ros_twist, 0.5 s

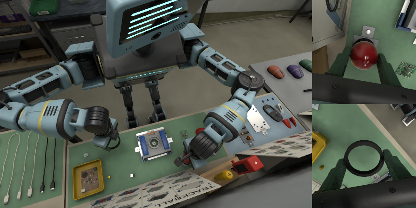R 390 -218 80, 1 -1 -100, -84 54 -1, 71. L 552 93 41, -1 -1 -100, -100 1 1, 51. Base. Camera 639 -105 727, -50 17 -85, 29 96 3

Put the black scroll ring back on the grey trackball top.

right_twist: {linear: {x: 0.057, y: 0.209, z: 0.004}, angular: {x: 0.00, y: 0.00, z: 0.64}}
right_gripper: {position: 0.059}
left_twist: {linear: {x: 0.000, y: 0.000, z: 0.000}, angular: {x: 0.00, y: 0.00, z: 0.00}}
left_gripper: {position: 0.039}
cmd_vel: {linear: {x: 0.000, y: 0.000}, angular: {z: 0.000}}
